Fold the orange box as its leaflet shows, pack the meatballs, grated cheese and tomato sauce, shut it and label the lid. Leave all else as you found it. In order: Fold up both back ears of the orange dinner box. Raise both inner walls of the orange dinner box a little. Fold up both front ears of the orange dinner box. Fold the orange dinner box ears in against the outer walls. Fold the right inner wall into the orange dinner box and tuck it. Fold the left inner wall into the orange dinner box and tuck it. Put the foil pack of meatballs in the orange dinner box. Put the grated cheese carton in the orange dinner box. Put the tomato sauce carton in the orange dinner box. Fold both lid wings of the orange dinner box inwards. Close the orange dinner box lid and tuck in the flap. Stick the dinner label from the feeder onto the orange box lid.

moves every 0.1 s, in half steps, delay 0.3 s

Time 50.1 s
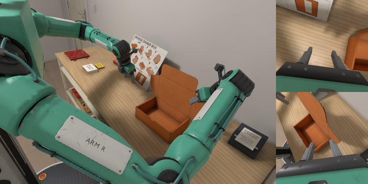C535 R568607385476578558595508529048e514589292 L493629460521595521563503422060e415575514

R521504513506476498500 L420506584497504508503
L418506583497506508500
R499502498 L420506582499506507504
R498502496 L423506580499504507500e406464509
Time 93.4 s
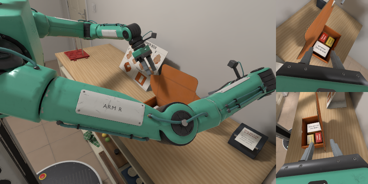C535 R579606390452571552574502567051e523576318 L523600432551577463450491414051e426574509

L507514543499522492500
L502504519
L499502503
L498500496502500499500
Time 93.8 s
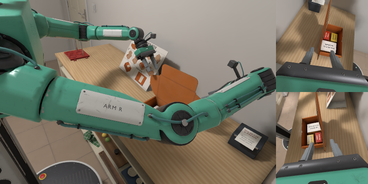C535 R579606390452571552574502567051e523576318 L527606449547571447427497432051e415578513

hold
R497502499500500500492 L497500499500500500493
R499516498 L498516496
R499534498500502500493 L500536496500500500493e504512494
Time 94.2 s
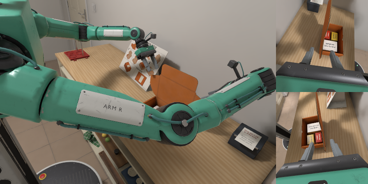C535 R579606390452571552574502567051e523576318 L527606451546571446425498434051e415578513

R499550498 L499550494
R499558498500502500493 L500554496501500497493
R498554501 L498552496
R496546500500500500493 L497546497500500500493
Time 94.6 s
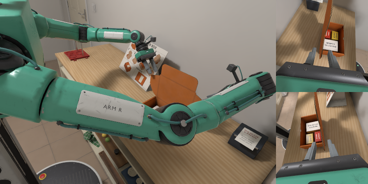C535 R579611390452571552575502567036e522577319 L527612450545571446425498434037e415580513

R495534498 L497534499
R497522497499500498492 L497524499500500500493
R497510497 L497510499
R495500498500500500500
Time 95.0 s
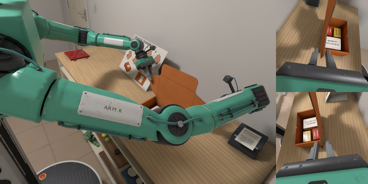C535 R580623390452570552575502566022e521581321 L528623450546571446425498434023e414585511

hold
R496496500500500500495 L497498499500500500494
hold
R496498500500500500497 L497498499500500500497
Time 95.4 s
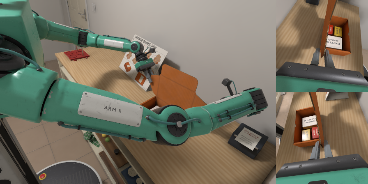C535 R580625390452571552575502566014e521581322 L528625450546570446425498434016e414586510

hold
R496496500500500500497 L499498498500500500497
hold
hold
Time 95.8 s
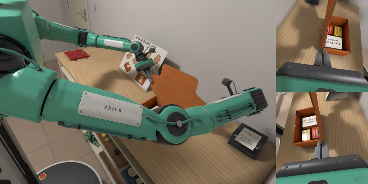C535 R580625390452571552575502566002e521581322 L527625450546571446425498434003e414586510

R492498497500510500504 L496498495502492499500
R488498492501524497500 L492498492502480499500
R479498487501538497500 L487500484502464499504
R474498485501550497500 L482500479502450499500
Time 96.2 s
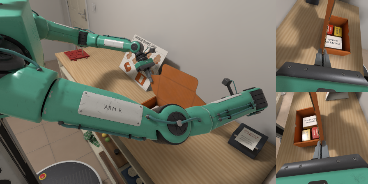C535 R580625390452571552575503566002e521581322 L528625450546571446425498434002e414586510

R470500485503558497500e452560388 L481502471504442498500
R466500486503564497500 L484502468503438497500
R464500491503568497500 L487504464503434497500
R464502496504568498500 L491504463502430495500
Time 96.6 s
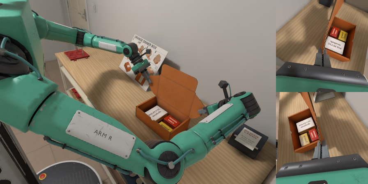C535 R576625388472571565592500539002e515594303 L525625447561571464448501415002e410586512

R461502501506568498500 L497504462501432493500
R460502504507568497500 L500504463501432493500
R462504508509564496500 L502506464501434491500
R464504513510560498500e450558510 L505506465500438489500e561548404
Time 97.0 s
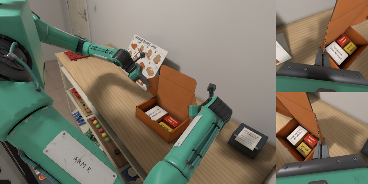C535 R569626386510569572599497489002e502603281 L522625440573568500497504400002e413598504

R468506516512556497500 L506508467502442488500e557536409
R469508515515550494500 L505510470505450485500e546530415
R472510510519538490500 L499514472507462482500e528524432
R473514503522528484500 L494516475510472478500
